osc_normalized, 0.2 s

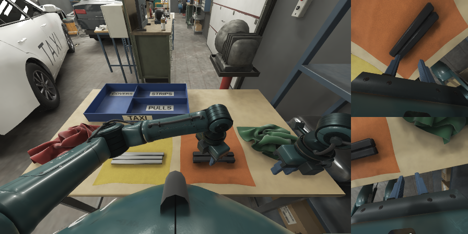R 282 -349 106, 0 0 -100, 0 -100 0, 29. L 348 -122 79, 2 -5 -100, -88 -47 1, 48. Base. Head 0 45. Camera 111 0 528, 71 0 -71, 0 -100 0

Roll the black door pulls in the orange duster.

[-0.005, 0.056, -0.051, 0.000, 0.000, 0.000, 0.47, -0.048, 0.072, 0.005, 0.006, -0.004, 0.221, 0.22, 0.000, 0.000, 0.000, 0.000, 0.000]
